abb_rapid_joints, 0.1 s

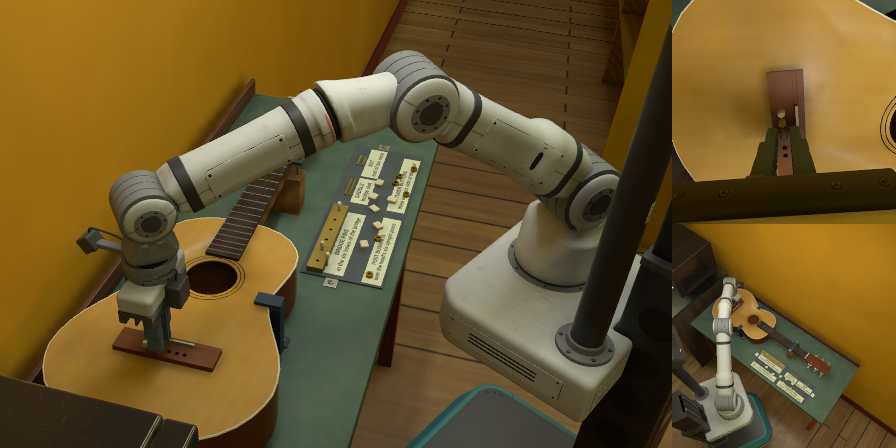R joints -67 51 58 0 71 39, 332 641 132, 0 0 -100, 47 -88 0, 13. Torso joints 429. Base. Camera -342 1083 940, 51 -61 -61, -74 -67 5
MoveAbsJ [-67.0,50.8,57.9,0.0,71.4,39.0], vmax, fine, tool0;
g_MoveTo 12.9;
Set_torso [429.1];
Set_base [0.0,0.0,0.0];

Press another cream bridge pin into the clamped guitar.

MoveAbsJ [-67.1,50.3,57.6,0.0,72.3,39.1], vmax, fine, tool0;
Set_base [0.3,0.0,0.0];
